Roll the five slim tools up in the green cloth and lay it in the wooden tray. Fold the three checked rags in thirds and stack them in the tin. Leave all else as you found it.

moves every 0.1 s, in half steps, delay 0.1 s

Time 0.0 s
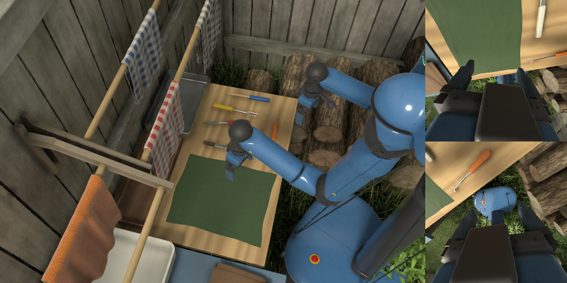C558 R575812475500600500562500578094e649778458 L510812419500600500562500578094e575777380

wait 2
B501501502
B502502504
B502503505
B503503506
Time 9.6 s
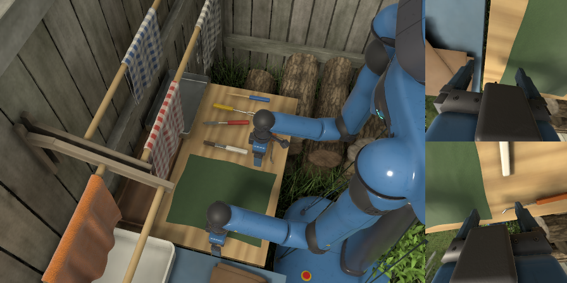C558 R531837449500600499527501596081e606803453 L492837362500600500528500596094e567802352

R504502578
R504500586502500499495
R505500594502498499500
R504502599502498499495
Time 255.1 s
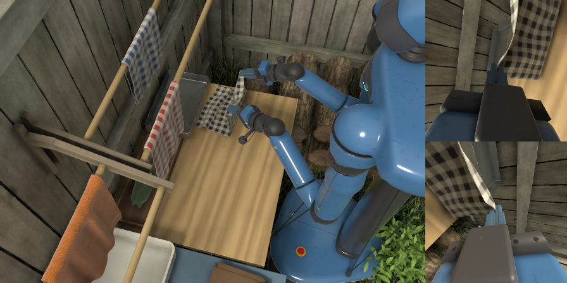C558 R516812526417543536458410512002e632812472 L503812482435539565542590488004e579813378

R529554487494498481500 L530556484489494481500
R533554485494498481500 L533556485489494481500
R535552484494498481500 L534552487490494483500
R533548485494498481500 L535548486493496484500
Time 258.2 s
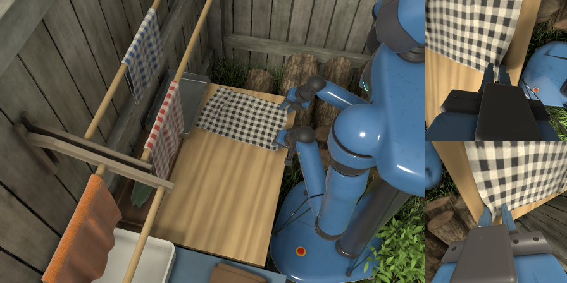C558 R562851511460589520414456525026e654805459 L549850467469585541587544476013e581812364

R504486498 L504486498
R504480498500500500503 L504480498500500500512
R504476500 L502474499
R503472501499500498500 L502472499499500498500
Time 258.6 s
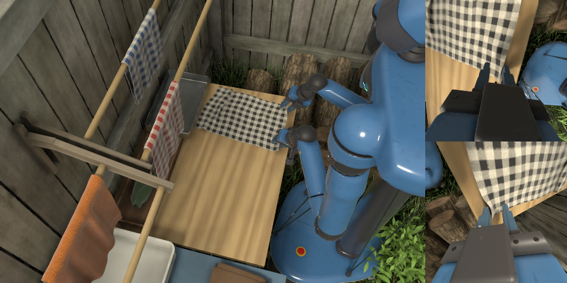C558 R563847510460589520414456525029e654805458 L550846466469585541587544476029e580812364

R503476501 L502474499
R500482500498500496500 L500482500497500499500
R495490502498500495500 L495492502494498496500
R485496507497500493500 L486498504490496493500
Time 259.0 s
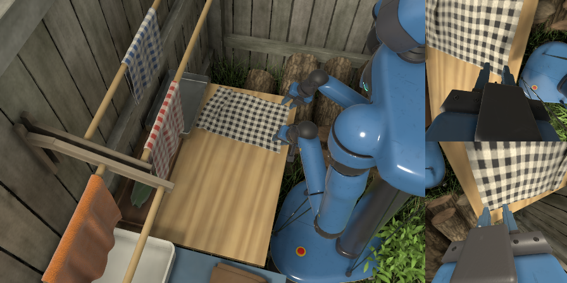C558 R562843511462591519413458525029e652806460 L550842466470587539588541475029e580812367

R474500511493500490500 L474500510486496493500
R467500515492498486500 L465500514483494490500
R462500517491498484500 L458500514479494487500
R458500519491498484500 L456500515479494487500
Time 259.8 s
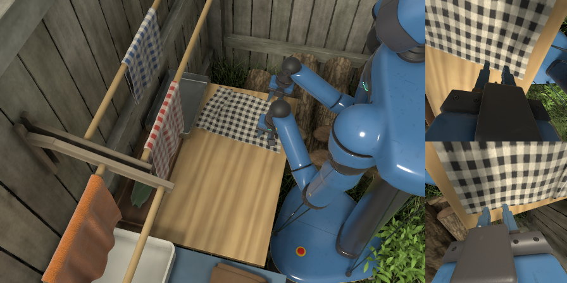C558 R548843517482598507406481527029e624813476 L534843471485598513594518473029e572812394

R473516512493500484500 L469516509487498486500
R473522514493500484500 L470524511487498486500
R475526513493500485500 L474526510490500487500
R478524510496500486500 L477524508491500489500
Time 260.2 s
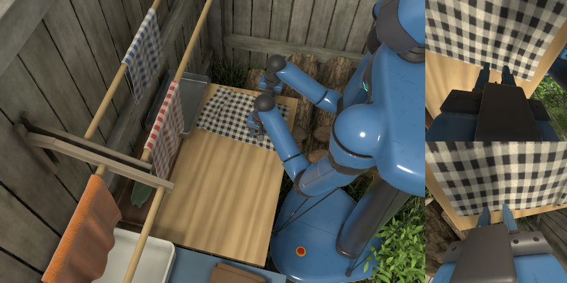C558 R542847520493600502404492528029e615813481 L528847473494600505596507472029e567810401

R483518506498500490500 L483518506494500492500
R490512502498500495500 L488512503498500495500
R496506502 L496506502
hold
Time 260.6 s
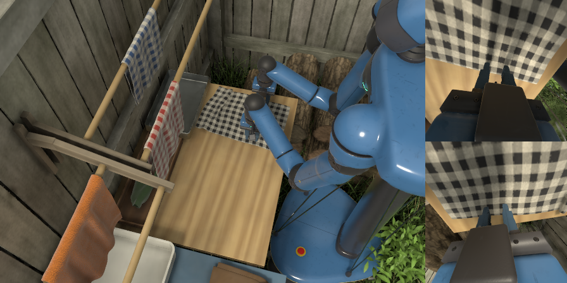C558 R539851521500600500404500528029e608812485 L525851475500600501596500472029e563808406

L500500500500500500500
L500500500
R500500500 L500500500
R500506500 L500506500
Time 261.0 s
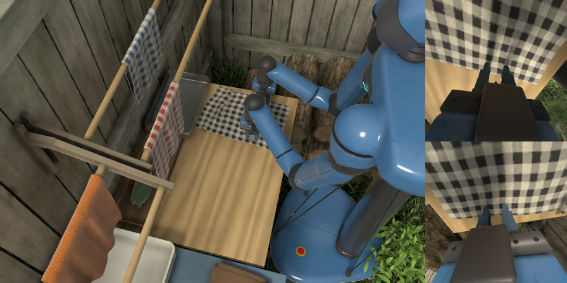C558 R539851521499600500404499528029e608812485 L525851475500600501596500472029e563808406

R500510500 L500514500
R500510500 L498518501
R500508500 L498516501
L498512501
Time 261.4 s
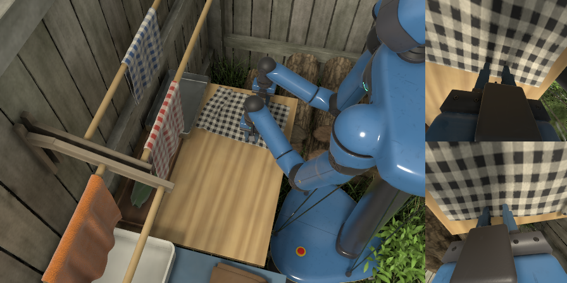C558 R539853521499600500404499528029e608812485 L525854475500600501596500472029e563808406

L499510498
R498500501
R498502501 L500508500
R498504501 L500506500
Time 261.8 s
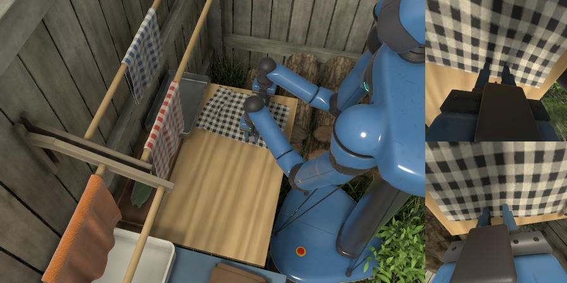C558 R539854521499600500404499528029e608812485 L525854475500600501596500472029e563808406

R498504501500500500497 L499506498500500500497
R496504502 L497506499
R496504502500500500492 L496506500500500500492
R494504501
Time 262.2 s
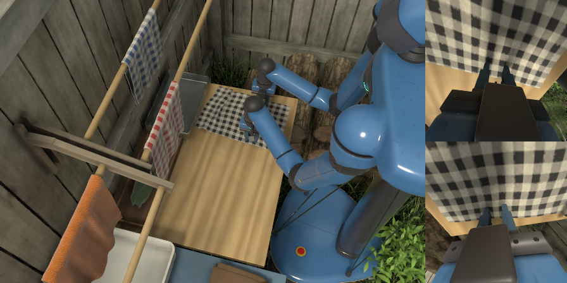C558 R539854521499600500404499528021e608812485 L524854475500600501596500472028e563808406

R494504501500500500497 L494506501500500500496
R495506502 L494506501
R495506502500500500496 L494506501500500500497
R495506502 L494508501
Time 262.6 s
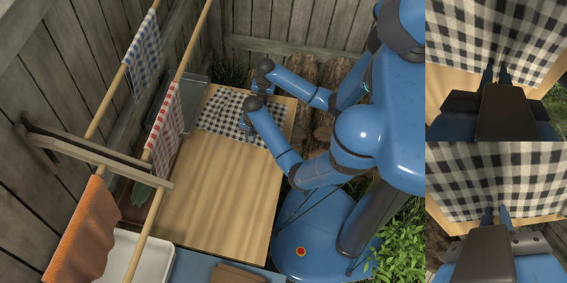C558 R538854521499600501404499528015e608812485 L524854475500600501596500472015e563807406

R495506502500500500495 L494508501500500500495
R493506503 L494506501
R492506501499500498497 L494508501500500500497
R494508501 L495508502
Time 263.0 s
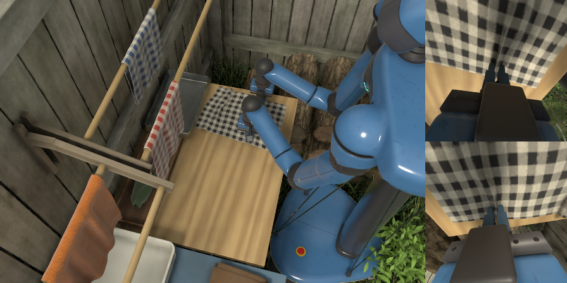C558 R537854522500600501404500528005e606811486 L522854475500600501596500472005e562807407

R496506502498500501497 L495508502500500500497
R495506502 L494508501
R495506502500500500500 L494506501
hold
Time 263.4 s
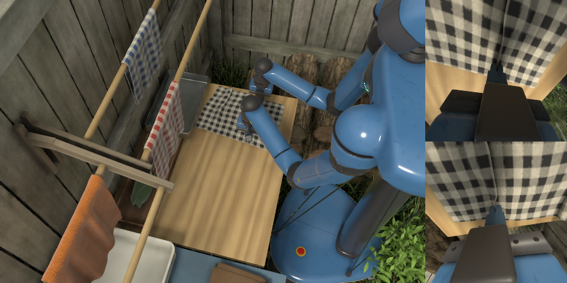C558 R536854522499600500404499528002e606811486 L522854476500600501596500473002e562807407

R496508502 L498508501
L498508501
hold
hold
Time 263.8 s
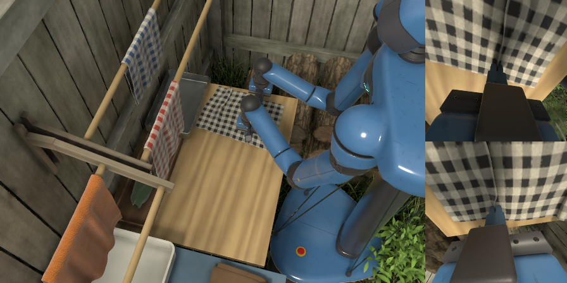C558 R536854522500600501404499528002e605811486 L521854476500600501596500473002e561807407

R496500502499500503500 L496502500501500502500
R494492501501500506500 L494494501502500504500
R492480501502500510500 L491480500502500510500
R489466500503500512500 L491466500504502514500
R488456499505500515500 L490456498505502515500
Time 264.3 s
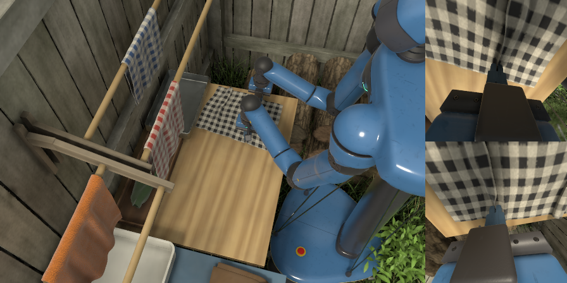C558 R534852522495600501404495528002e606811486 L520852476496600502596504473002e562807407

R487452499506500517500 L488452499504500518500
R484452503506500517500 L485452500504498518500
R480452505506500517500 L482450504505500520500
R478450505505500520500 L481450506505500520500
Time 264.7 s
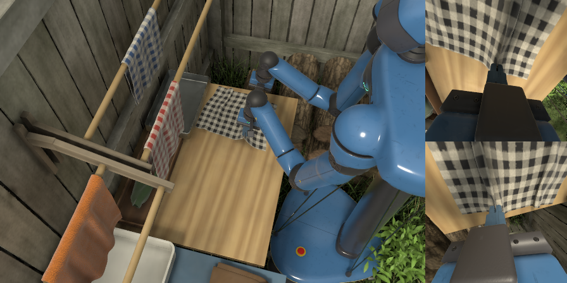C558 R531842522483598505405482527002e608812485 L517842476484599505595517473002e564808406

R476446506505500520500 L481448506506500519500
R475442507507500521500 L475442507507500521500
R471438509508500523500 L471438509506500524500
R467434510506500524500 L467434510506500524500
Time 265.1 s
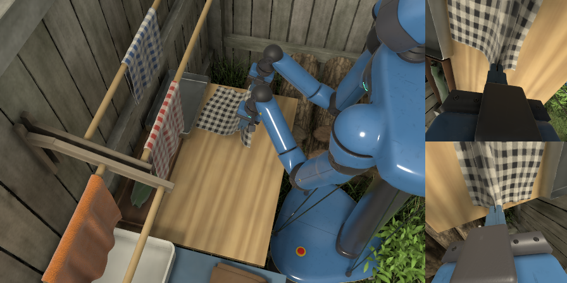C558 R525829524467594510410465526002e607811486 L512829477467594510590535474002e564807407

R466432511506500524500 L466432511506500524500
R461434511507500525500 L461432511507500525500
R459434512507500525500 L459434512507500525500
R459436512506500524500 L459438512506500524500
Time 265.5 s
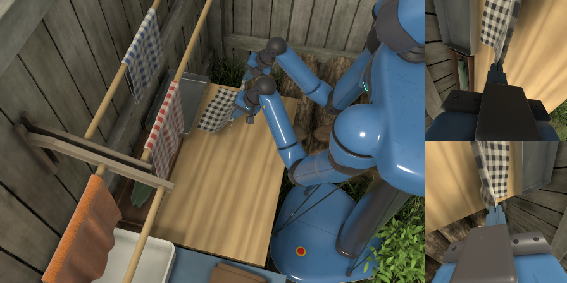C558 R518816526452587514417450524002e604811487 L505816479452587514583550476002e563806410

R459440512507500521500 L459440512505500522500
R459448512506500519500 L457446513506500519500
R459452512506500517500 L457454513506500517500
R457458513505500515500 L456460513505500515500
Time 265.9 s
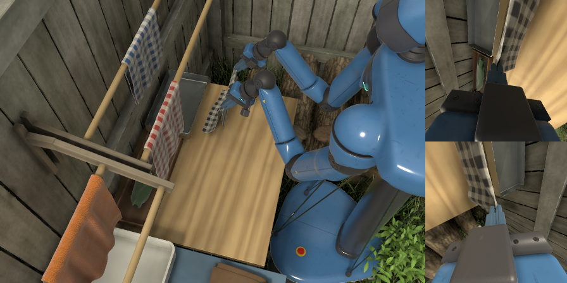C558 R508801529438576518427435521002e597809490 L495801482438576518573565479002e560804415

R453462512504500514500 L454464514504500514500
R449466514504500514500 L449464514504500514500
R444466516504500514500 L446464516504500514500
R440466518503500512500 L442466517504500514500
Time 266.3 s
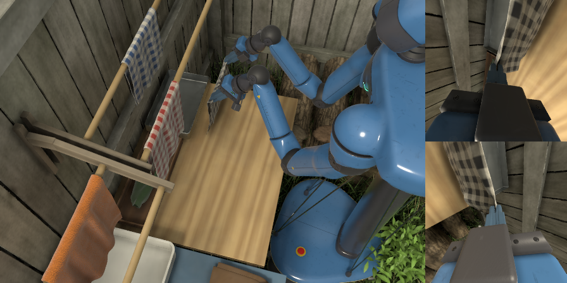C558 R497793532430569520434428519002e590806494 L484793486431569520566572480002e555801419

R440466518503500512500 L440466518503500512500
R442468517503500512500 L440468518505500511500
R444470516503500512500 L442470517505500511500
R446474516502500510500 L446474516502500510500
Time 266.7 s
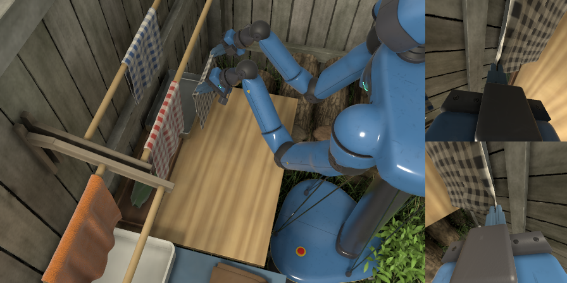C558 R484786536425563521440422518002e582801497 L471786490425563522560578483002e549796423

R451476513504500509500 L451476513501500508500
R457478511503500507500 L459480512503500507500
R465482509501500506500 L465484509503500507500
R477488508500500504500 L475488507
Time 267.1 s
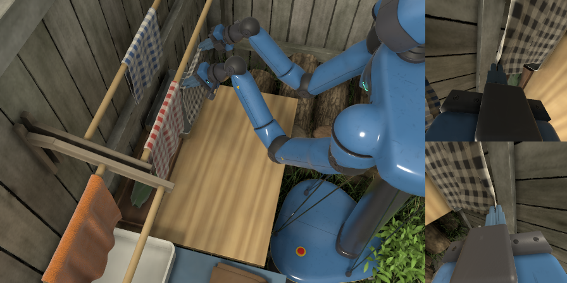C558 R475782539422558522444419516002e577798499 L461782492422558522556581484002e545793425

R487492506502500504500 L486490504
R495496502 L495496502501502502500
hold
hold
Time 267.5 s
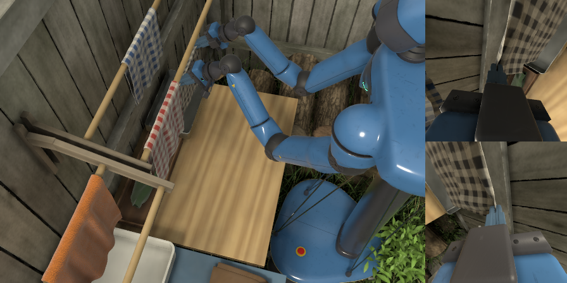C558 R471780540420556522446417516002e575796500 L457781494421556524554583484002e543792426

hold
hold
hold
hold
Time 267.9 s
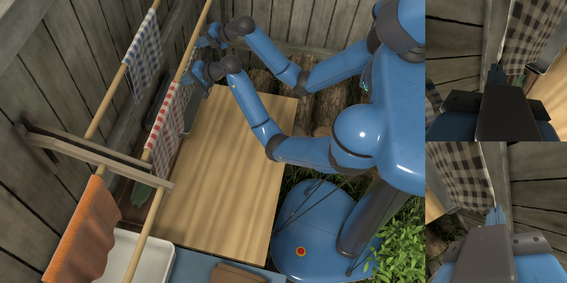C558 R471780540420556523446417516002e575796500 L457781493421556524554583484002e543792426

hold
hold
hold
hold
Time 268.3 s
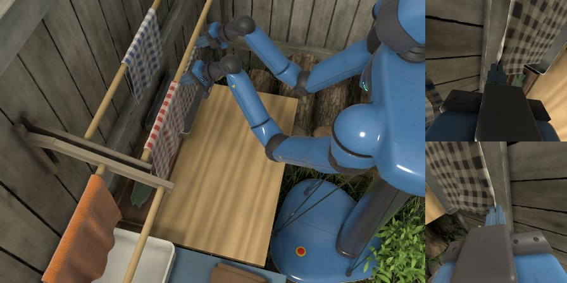C558 R471780540420556523446417516002e575796500 L457781493421556524554583484002e543792426

hold
hold
hold
hold
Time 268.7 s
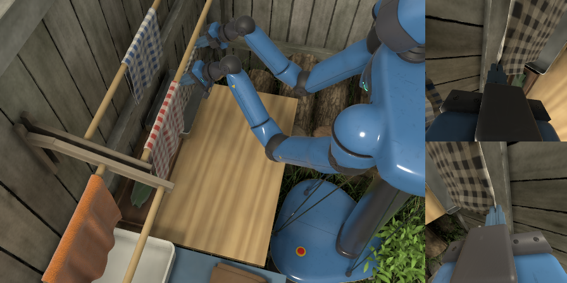C558 R471780540420556523446417516002e575796500 L457781493421556524554583484002e543792426

hold
hold
hold
hold
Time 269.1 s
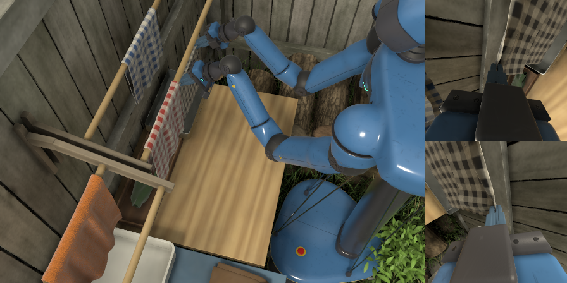C558 R471780540420556523446417516002e575796500 L457781493421556524554583484002e543792426

hold
hold
hold
hold
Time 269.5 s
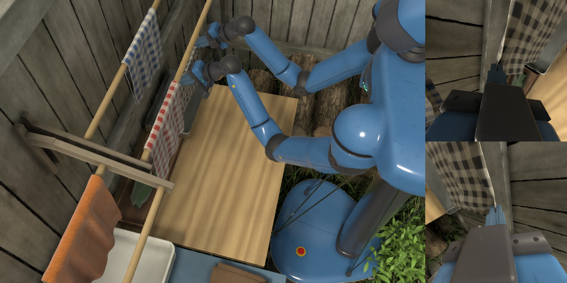C558 R471780540420556523446417516002e575796500 L457781493421556524554583484002e543792426

hold
hold
hold
hold
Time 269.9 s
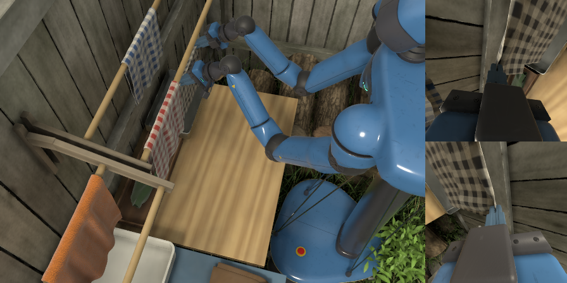C558 R471780540420556523446417516002e575796500 L457781493421556524554583484002e543792426

R500504500 L500504500
R500512500 L500510500
R497522499 L499520498500498500500
R497528499 L497526499
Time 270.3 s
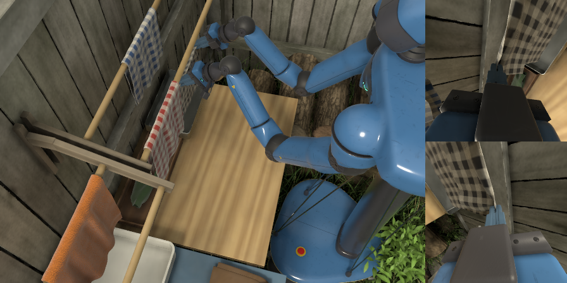C558 R471781540420556523446417516002e575797499 L457782493421556524554583484002e544792426

R497532499 L497532499
R496536502499500498500 L497534499499500498500
R495536502 L496534500
R495534502 L494534501
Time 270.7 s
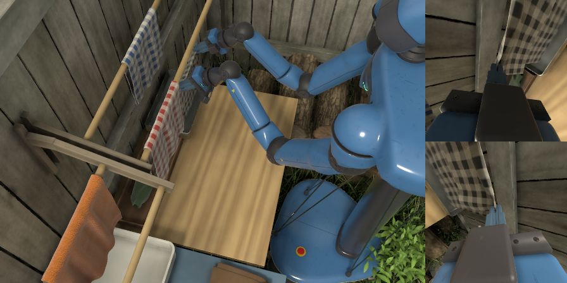C558 R470789540421557522445418516002e578799498 L456789493421557523555582484002e545794423

R492534501 L492532501
R490530502502502499500 L490530502499500498500
R485530505 L485532505
R478530505499500498500 L480530505
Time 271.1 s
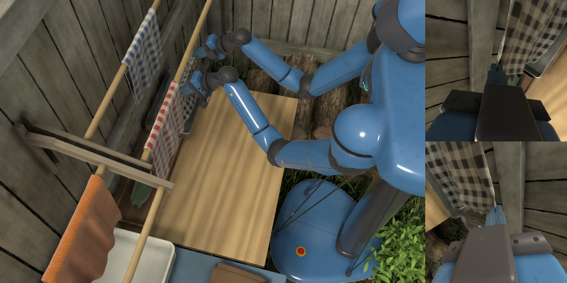C558 R468796541421557523445418516002e579799497 L455796494421558522555582484002e545795423

R472530506 L475530507500500500500
R470532507 L471532509
R469534509499500498500 L467532510499500498500
R467532510 L467532508
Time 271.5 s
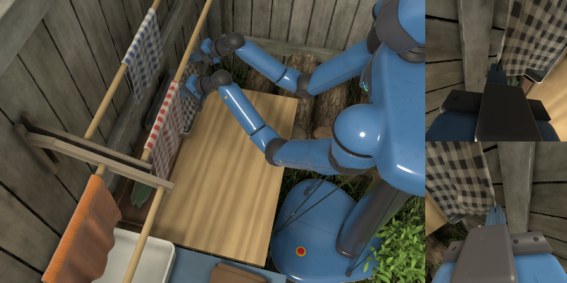C558 R461804542422558523444419516002e575797498 L448804495422558522556581484002e542793424

R465530509 L465530509
R465530509499500498500 L465532509499500498500
R465530509 L465530509
R466528511 L465530509
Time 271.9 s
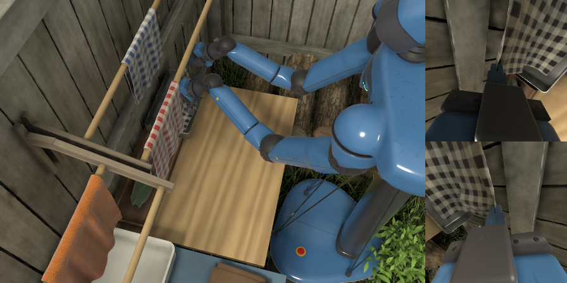C558 R454811544423560522443420517002e571794500 L441810497423560521557580483002e538789425

R469528509501500497500 L467528510501500497500
R471526509 L471526509
R475524507 L475524507499500498500
R479522507499500498500 L478522505
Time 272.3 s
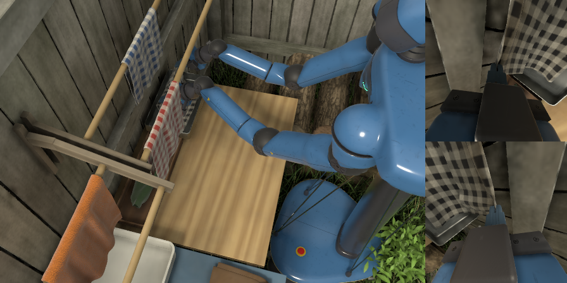C558 R447817546424561522442421517002e565789502 L434817500424561521559579484002e533784428

R483522506 L483522506499502498500
R483520506499500498500 L485522505498500496500
R484522503498500496500 L483520506498500496500
R485520505498500496500 L484520503
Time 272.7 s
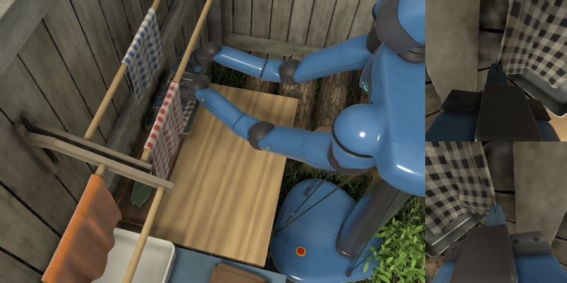C558 R442822548425562522440421517002e560784504 L429822501425562521560578483002e528778431

R488514503 L489516500501500497500
R495508502499500498500 L494510501
R500504500 L498502501499500498500
hold
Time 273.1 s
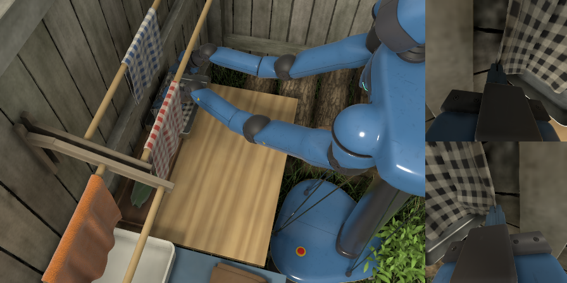C558 R440826549426564521439423518002e556779505 L426826502426564521561577483002e525772433

hold
hold
hold
hold
R502494499 L502494499
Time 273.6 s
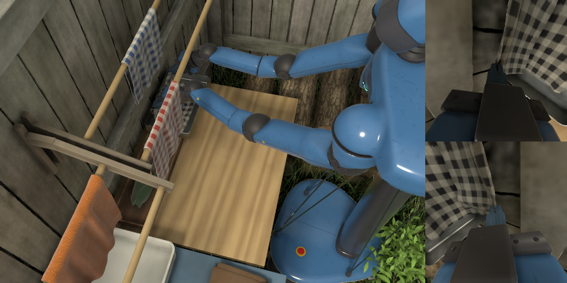C558 R440826549426564521439423518002e556779505 L426826502426564521562577482002e525772433

R505486498 L506486499501500502500
R512478497501500502500 L512478497
R517470494 L517470494501500502500
R519464494502500504500 L519464494502500504500
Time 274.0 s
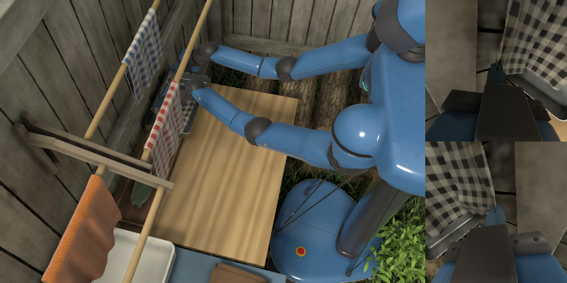C558 R442823548426564521439423518002e558781505 L428823501426564521561577482002e526775432

R519464494 L519462494
R519464494501500502500 L519464494502500504500
R520466495501500502500 L517466494
R518468496502500504500 L518468496499500503500
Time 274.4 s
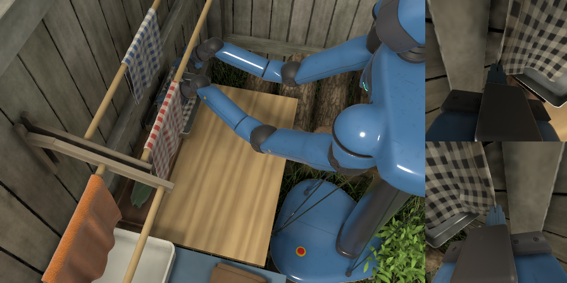C558 R446814547425562522440421517002e564787502 L433814500424562522559579483002e532783428

R517468494 L518468496500500504500
R519470494499500503500 L520468495
R519468494500500504500 L519468494501500502500
R519466494502500504500 L519466494502500504500
